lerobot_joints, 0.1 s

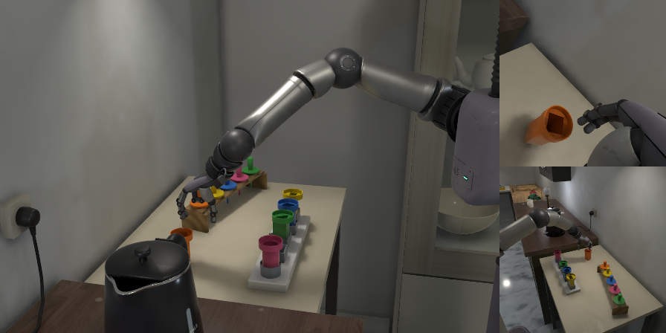R joints 116 9 24 67 104 40 -99, 667 -147 118, -1 0 -100, 88 -48 -1, 62, tips 13 2 105, 20 77 105, 6 76 105, -8 34 55. Torso joints 825. Base. Camera 651 1008 658, -8 -94 -34, -100 10 -2
{"j1.pos": 116.3, "j2.pos": 8.8, "j3.pos": 23.6, "j4.pos": 66.6, "j5.pos": 104.3, "j6.pos": 40.2, "j7.pos": -98.9, "grip.pos": 77, "thumb_x.pos": 12.8, "thumb_y.pos": 1.9, "thumb_z.pos": 104.5, "index_x.pos": 20.1, "index_y.pos": 76.7, "index_z.pos": 105.2, "middle_x.pos": 5.6, "middle_y.pos": 76.1, "middle_z.pos": 105.1, "ring_x.pos": -8.2, "ring_y.pos": 33.6, "ring_z.pos": 55.3, "t1.pos": 825.0, "forward.pos": 0.0, "left.pos": 0.0, "turn_left.pos": 0.0}

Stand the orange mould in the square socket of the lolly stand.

{"j1.pos": 104.7, "j2.pos": 6.1, "j3.pos": 29.1, "j4.pos": 45.6, "j5.pos": 108.9, "j6.pos": 44.2, "j7.pos": -111.6, "grip.pos": 78, "thumb_x.pos": 12.7, "thumb_y.pos": 1.3, "thumb_z.pos": 104.5, "index_x.pos": 20.1, "index_y.pos": 76.9, "index_z.pos": 105.2, "middle_x.pos": 5.6, "middle_y.pos": 76.3, "middle_z.pos": 105.1, "ring_x.pos": -8.8, "ring_y.pos": 33.4, "ring_z.pos": 55.3, "t1.pos": 825.0, "forward.pos": -0.1, "left.pos": -0.2, "turn_left.pos": 0.0}
